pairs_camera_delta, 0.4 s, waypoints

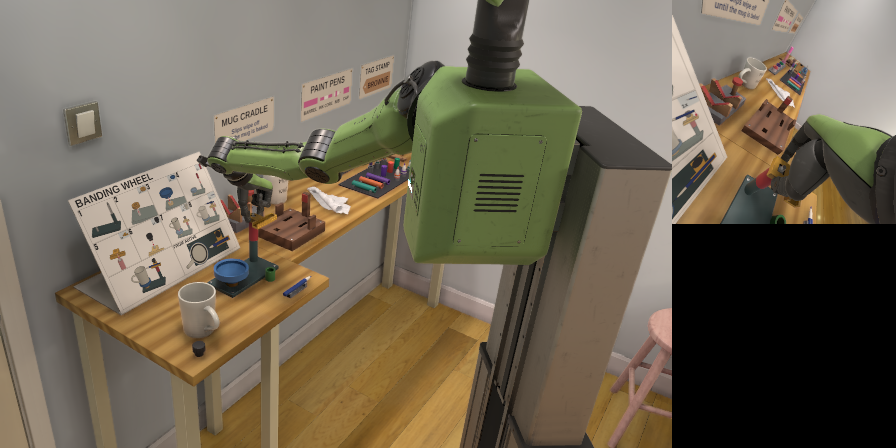R -211 -23 1601, -4 89 45, 60 -34 73, 13, tips 15 27 124, 15 65 125, 7 45 63, -11 43 56. Base. Camera 892, 5 -88 -47

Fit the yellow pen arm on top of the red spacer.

position x=+0 y=+0 z=+0 rotation rx=+0.0 ry=+0.1 rz=+0.0 grip=+8 thumb thumb_x=+0 thumb_y=-6 thumb_z=+0 index index_x=+0 index_y=+6 index_z=+0 middle middle_x=+0 middle_y=+0 middle_z=+0 ring ring_x=+0 ring_y=+0 ring_z=+0 | base forward=+0 left=+0 turn_left=+0.0
